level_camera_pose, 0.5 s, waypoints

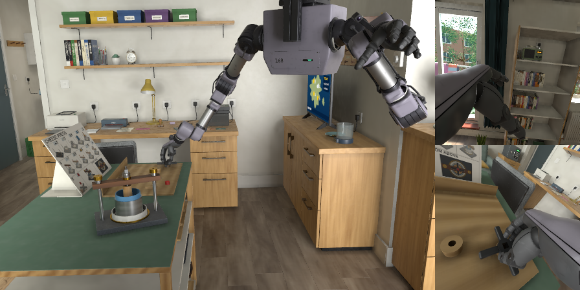R -293 569 1942, -15 98 -14, -71 0 70, 31, tips 14 24 124, 22 69 126, 5 70 125, -11 41 60, -27 38 55. L 354 9 839, -60 59 -54, -35 42 84, 96, tips 15 12 123, 26 -105 124, 5 -106 125, -16 -106 122, -40 -102 103. Base. Camera 607, -1 24 97, 100 2 0
R427642735485598486429500570031t500500500i500500500m500500500r500500500l500500500 L589502460440559446465542584096t500500500i500500500m500500500r500500500l500500500 B500500500

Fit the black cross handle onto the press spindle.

R425630713472595488427487567016t505534487i498482495m500484494r500501496l500501497
